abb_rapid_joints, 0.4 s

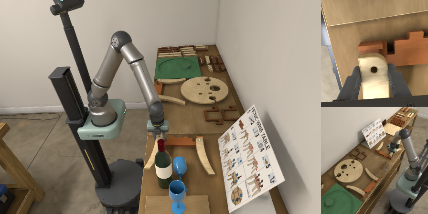R joints -6 28 -37 127 32 36 38, 394 -162 60, -1 4 -100, 100 -5 -1, 40. Torso joints 540. Base. Camera 501 -976 929, -8 78 -62, 100 4 -8
MoveAbsJ [-6.5,27.6,-37.4,127.3,32.2,36.1,37.8], vmax, fine, tool0;
g_MoveTo 39.8;
Set_torso [540.5];
Set_base [0.0,0.0,0.0];

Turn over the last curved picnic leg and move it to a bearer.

MoveAbsJ [-5.5,28.7,-36.1,127.5,33.5,34.8,36.7], vmax, fine, tool0;
g_MoveTo 0.0;
Set_base [0.0,0.1,0.0];
